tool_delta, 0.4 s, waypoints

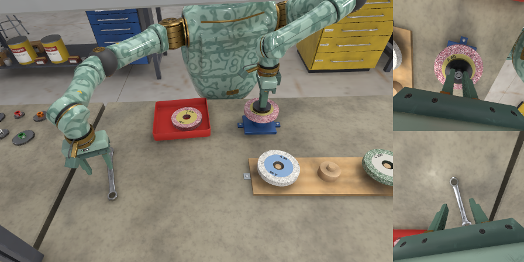R -324 567 433, 0 100 1, -96 0 -29, 50. L 204 557 693, 1 100 0, 3 0 100, 18. Base. Camera 678, -4 71 71, 100 6 0

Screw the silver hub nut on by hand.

R500500500 L500500501501500592482 B500500500
